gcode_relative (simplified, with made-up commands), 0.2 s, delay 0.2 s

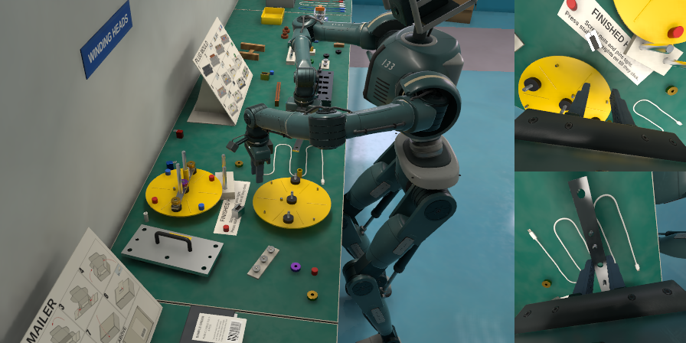R 334 -96 119, -1 0 -100, -96 29 1, 22. L 492 133 117, 0 1 -100, 29 -96 -1, 36. Base. Camera 515 1466 1135, -1 -80 -60, -100 2 0

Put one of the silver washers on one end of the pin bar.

T1 G91 G1 X0.0 Y0.0 Z0.0 A0.0 B0.0 C0.0 S0.0
M100 (base) 2.0 32.2 0.8
